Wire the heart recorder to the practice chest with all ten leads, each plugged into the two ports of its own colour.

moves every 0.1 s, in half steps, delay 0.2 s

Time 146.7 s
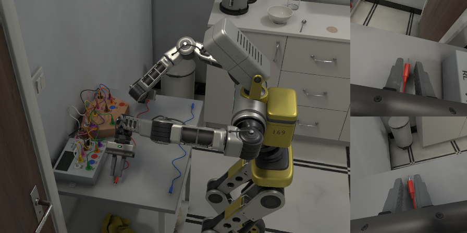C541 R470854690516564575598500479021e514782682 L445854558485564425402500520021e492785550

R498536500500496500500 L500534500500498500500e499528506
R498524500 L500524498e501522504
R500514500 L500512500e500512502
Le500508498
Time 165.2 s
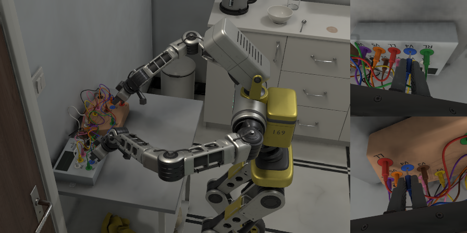C541 R433842659442578523466502406011e519781691 L421842573444578527455498411010e500783506

hold
hold
hold
hold
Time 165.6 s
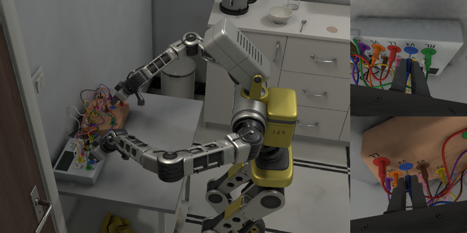C541 R431842660440577523464500407011e519782691 L419842573443577528456501410010e499784507

R500504500 L500504500
R500510500 L500508500
R500512500 L500510500
R500512500 L500510500
R500514500 L500512500
R500514500 L502514500
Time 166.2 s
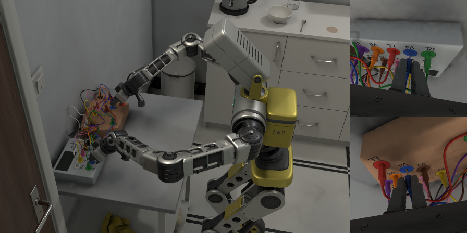C541 R431844660440577523465500407011e519783690 L419844573443577528456501410010e499785507

R502512500 L502512500
hold
hold
hold
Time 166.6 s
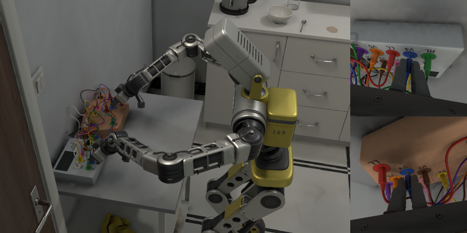C541 R431845660440576523464500407011e519784690 L419845573442576529456500410010e499785507

R502516500499500496500 L502520500
R502526500499500494500 L502532498497498494500
R504534497497500492500 L504538497497498492500
R506540497497500490500 L506542497495500491500
R506538497 L506542497
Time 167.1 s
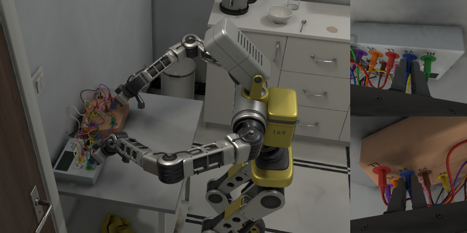C541 R431846660440577523464500407011e519785690 L419846573442577528456500410010e499786507

R506532497 L506532497
R504522497499500492500 L504524497497500494500
R502512500499500496500e497494496 L502512500499500496500
R500502500 L500504500499500496500e500496500
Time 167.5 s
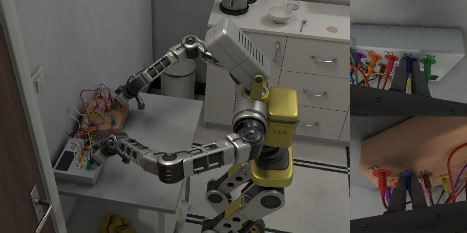C541 R431847660440577523464500407011e518786690 L419847573442577528456500410010e499787508

R500496500500498498500e500494500 L500498500500500498500e500488500
L500496500e498494502
R500494500500500502500 Le500500500
hold
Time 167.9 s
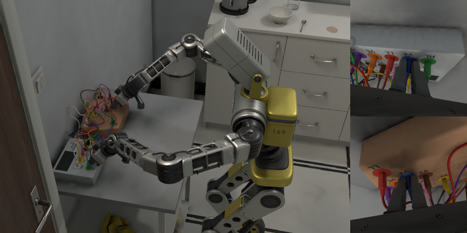C541 R431847660441577523464500407011e518784690 L419847573443577528456500410010e499786508

hold
R500496500500500500510 L500496500500500502510
hold
R502500500
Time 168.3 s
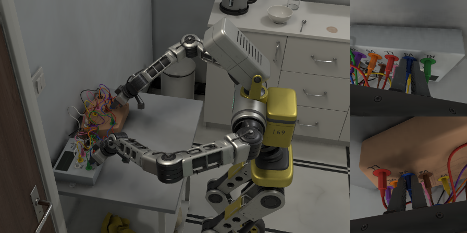C541 R431847660441577523464500407011e518784690 L419847573443577528456500410010e499786508

hold
R502500500 L500500498500500498500
R506484497499500496500 L506484497497500494500
R513464494497500490500 L513464494495500491500
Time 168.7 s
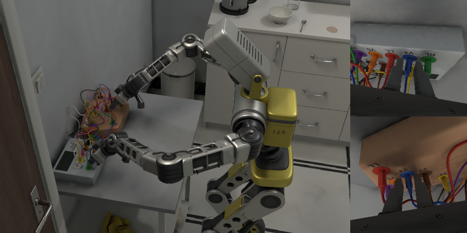C541 R431846660441577523464500407021e518784690 L419846573442577528456500410020e499786507

R523438491494500483500 L523438491492500485500
R531418488491500477500 L530420486491500479500
R536410487490500475500 L536412483488500475500e507446503
R542414484490500475500 L540414480488500473500e509446505
